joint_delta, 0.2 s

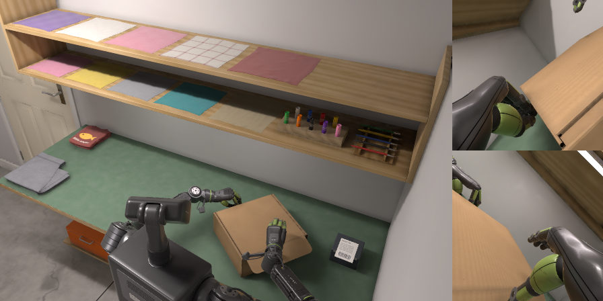R joints 55 55 -74 122 -5 -43 67, 536 -125 166, 63 15 -76, 66 42 62, 96, tips 18 -17 120, 21 105 124, 4 106 125, -12 107 122, -28 103 103. L joints 43 27 -32 62 108 -41 -71, 661 140 90, 41 -51 -76, -50 57 -65, 0, tips 13 -40 124, 22 -49 125, 4 -49 125, -12 -51 122, -28 -53 109. Torso joints 436. Base. Camera -474 -598 1384, 66 47 -58, 58 -81 0

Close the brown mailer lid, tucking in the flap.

R510525501495527549497500t498503503i500500500m500500500l499501499 L499500500501500500501500t501497498i500498500m500501500r500499500l500499500 B500500500
